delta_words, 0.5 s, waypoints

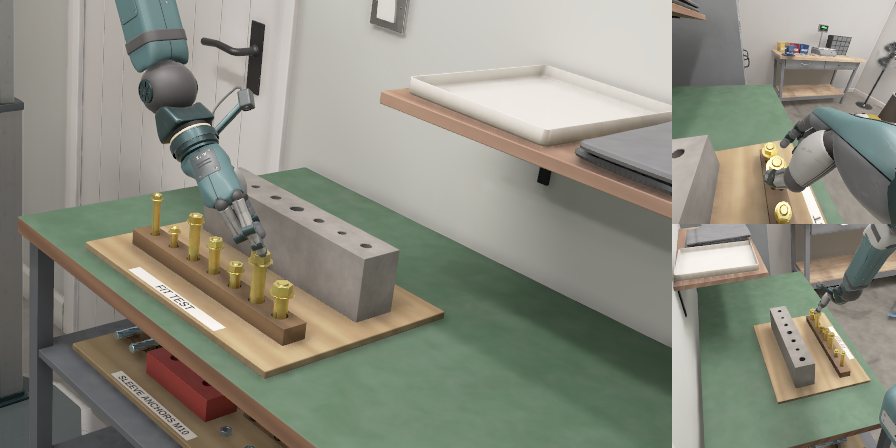R -42 531 1245, 57 82 6, 10 0 -99, 25, tips 15 19 124, 15 74 125, 6 43 74. Base. Camera 657, 4 37 93, 99 -11 0

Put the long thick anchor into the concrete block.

R right 1 down 17 near 2 tipaway 0 close 12t500509500i500493500m500499500 B500500500
